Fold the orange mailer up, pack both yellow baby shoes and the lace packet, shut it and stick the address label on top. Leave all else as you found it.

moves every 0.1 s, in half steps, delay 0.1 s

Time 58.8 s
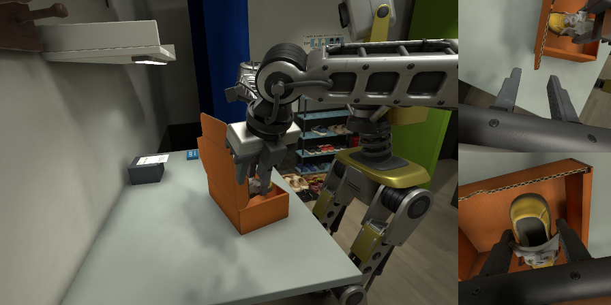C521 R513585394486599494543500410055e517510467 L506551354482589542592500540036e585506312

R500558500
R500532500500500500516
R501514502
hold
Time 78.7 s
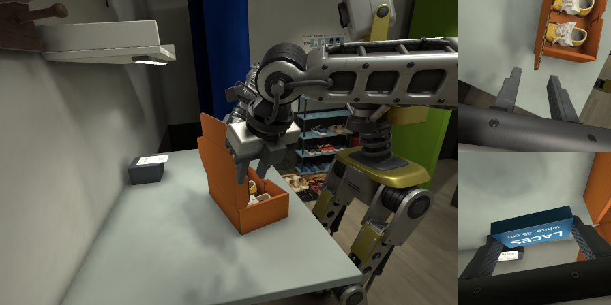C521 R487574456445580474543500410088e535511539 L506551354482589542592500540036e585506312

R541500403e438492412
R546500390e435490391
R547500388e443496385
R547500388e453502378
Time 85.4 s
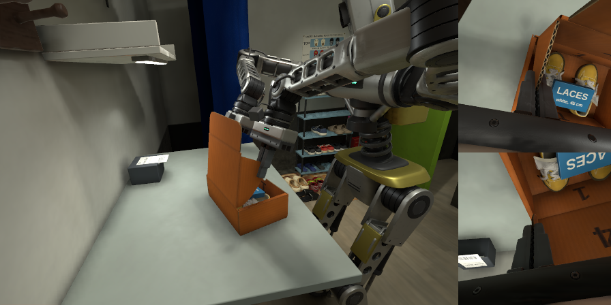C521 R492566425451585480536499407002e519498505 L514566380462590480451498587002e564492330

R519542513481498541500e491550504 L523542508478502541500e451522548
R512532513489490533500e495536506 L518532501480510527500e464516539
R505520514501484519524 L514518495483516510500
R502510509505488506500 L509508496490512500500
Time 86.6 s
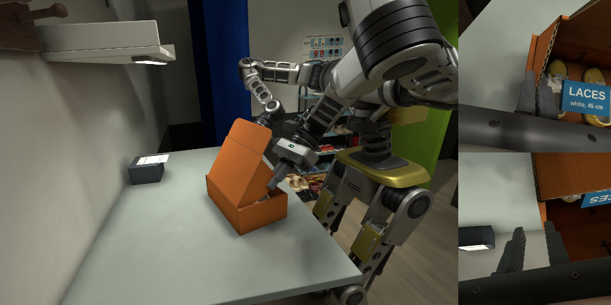C521 R500575437435569468549507413026e521503516 L519574381433568469459501591002e555495339

R481452514531452478500
R482458506527452480500
R481460504525452484508
R482458499527452485500e502494496
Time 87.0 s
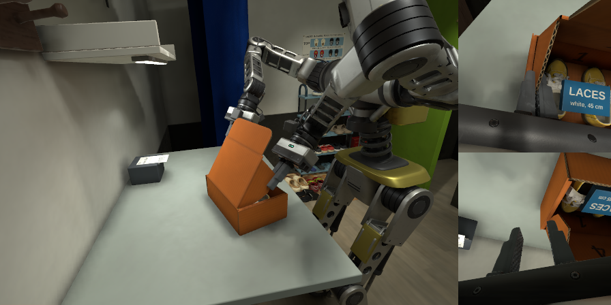C521 R495564441458585468577514438033e531484521 L519574381433568469459501591002e555495339

R482456496528450484500e483528497
R484456495530448483509e472536486
R477442482533438484500e469514451
R472426466534428485509
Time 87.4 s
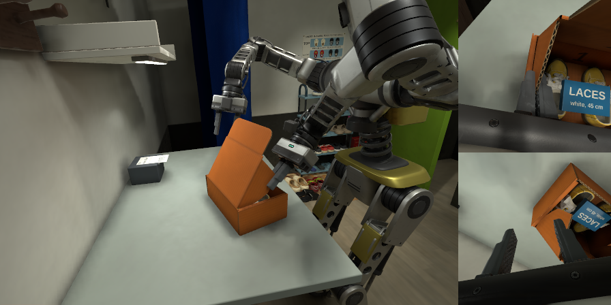C521 R491555441479594475595514472050e529486520 L519574381433568469459501591002e555495339

R472418449533426488500
R476424441530432490507
R496448426522446493500
R517474415515462497504
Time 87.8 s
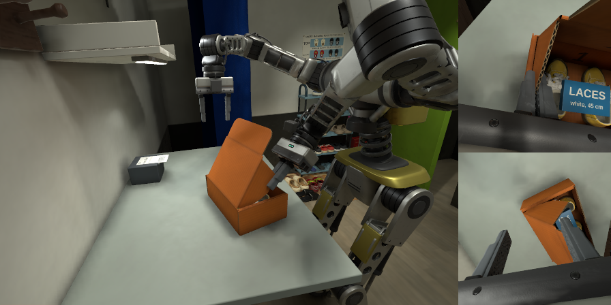C521 R485538431497600493597504526066e523484497 L519574381433568469459501591002e555495339

R537502411509480498500
R544520415
R538522433
R525516457
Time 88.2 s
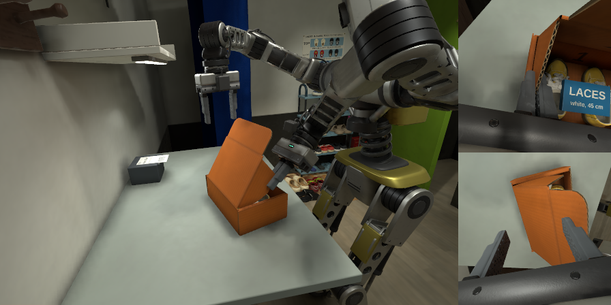C521 R492537412501600500590499543070e522484477 L519574381433568469459501591002e555495339

R512508479
hold
R499500498
hold
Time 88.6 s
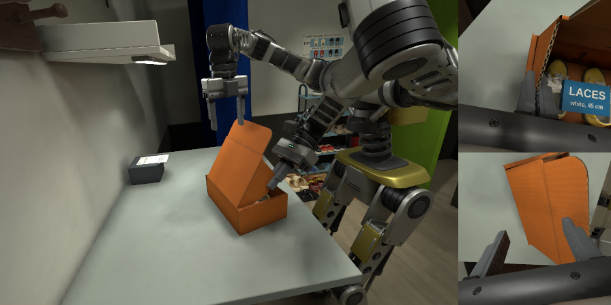C521 R496539406500600500590500543070e523485473 L519574381433568469459501591002e555495339

R500502500
R507512502500496500500e502494506
R515524507500494500500 L500502500500500497512
R512518506
R504508502500498500500 L500502500502500499500
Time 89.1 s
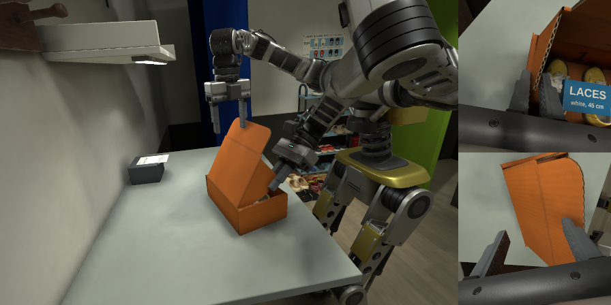C521 R498542407500600500589500545070e523484474 L520574381434568469459502591014e555495339

hold
L499500498500500503500
L499500498492498516500
L500502500484494532500
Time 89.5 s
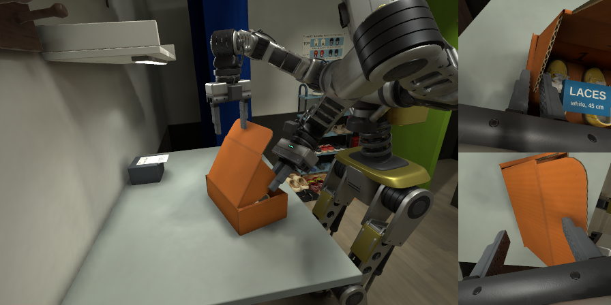C521 R498542407500600500589500545070e523484474 L519574381432566468459501591014e555496339

L500500503487496527500e466526545
L500498503494498512486
L499498498500500503500
L500500500
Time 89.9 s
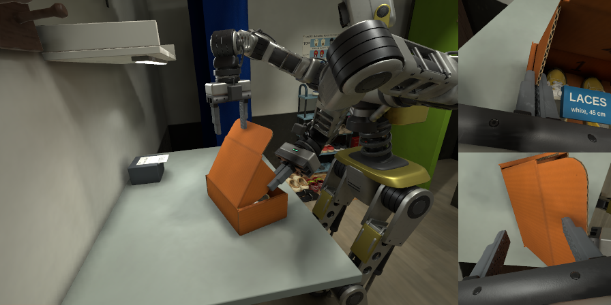C521 R498542407500600500589500545070e523484474 L520574382424553462456502590002e550500347

hold
hold
hold
R509514506
R517526510
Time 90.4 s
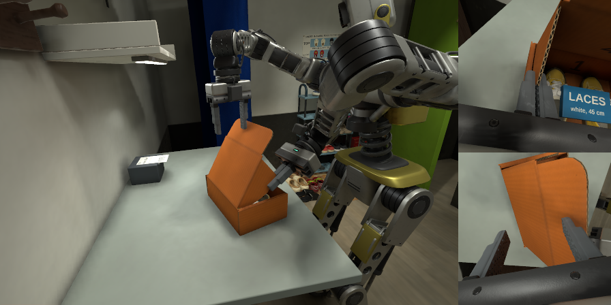C521 R498542407500600500589500545070e523484474 L519574382424553463457501590002e550500346

R521538512
R521550512
R514558509
R506558505500498503496
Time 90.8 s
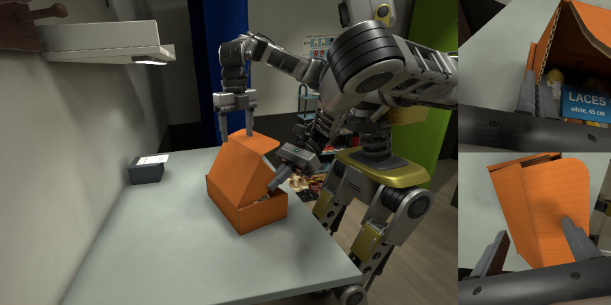C521 R502550409500600500589500545070e522485478 L520574382423553463457501590002e550500346

R498556501495498511500
R492550496490500520474
R489534495486500525500
R493520498486500525490 L500498500500500500524
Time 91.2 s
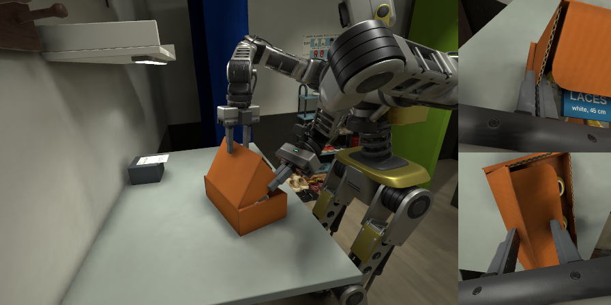C521 R501559409490599495588511545041e520488480 L520574381424553463457501590002e550500346

R496514498492500516500 L501500502
L507504502502498496500
L528512501505496486500
L546516496508500474500
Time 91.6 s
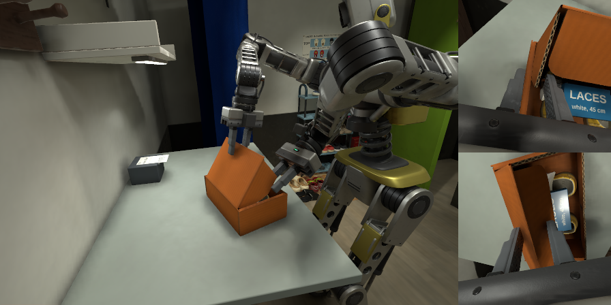C521 R501560408480598490587522544033e521486482 L521575382425555462456501590026e550501346

L543504474506514454500e559450432
L525484457502532442497e603416404
R501508502499500506500 L506474461495554446500e619422408
R505512504495500511500 L493476473491570457494e604444436
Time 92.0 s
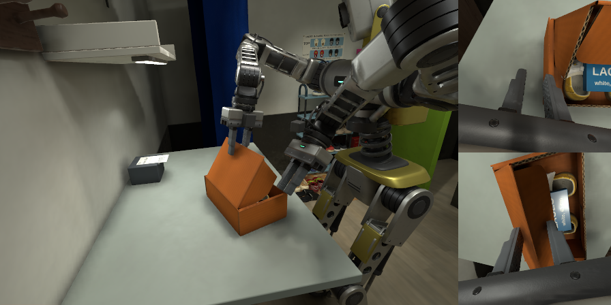C521 R501561408480598490587522544033e521486482 L528574376443578474473512596023e561492333

R512520506490500517500 L485480479487574465500
R517526510488500524500 L484482482485572469495
R518528511487500527500e511478505 L484484482486570471500
R515528511486500528500e509482498 L484484482487568472500e530486493
